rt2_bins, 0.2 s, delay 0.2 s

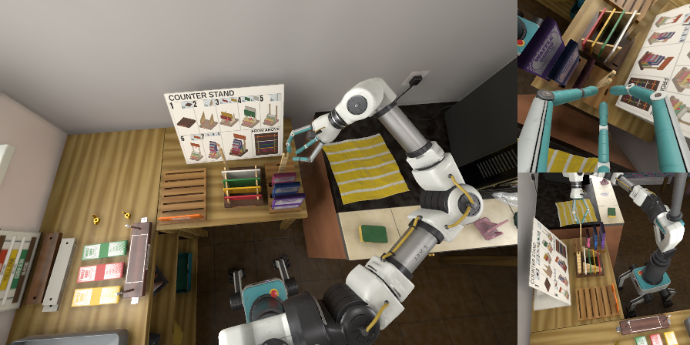R 593 -222 220, 6 44 -90, 99 -14 0, 23, tips 0 -18 199, 16 9 199, -16 9 199. Camera 287 -22 890, 36 -8 -93, -23 -97 0

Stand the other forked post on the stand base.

0 129 134 115 128 128 128 221 128 128 128 128 128 128 128 128 128
